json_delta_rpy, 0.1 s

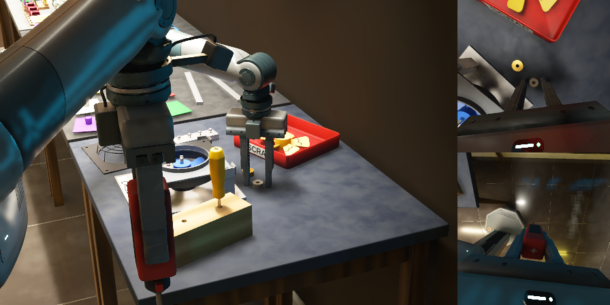R 367 -332 357, 1 0 -100, 17 -99 0, 42. L 551 458 13, 0 0 -100, 96 -28 0, 38. Base. Camera 422 -1021 777, 4 91 -42, 100 -6 -3

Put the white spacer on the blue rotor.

{"right": {"grip": 0.25}, "left": {"position": {"x": 0.0, "y": -0.2, "z": 0.4}, "rotation": {"roll": 0.0, "pitch": 0.2, "yaw": 0.0}, "grip": 0.00}}
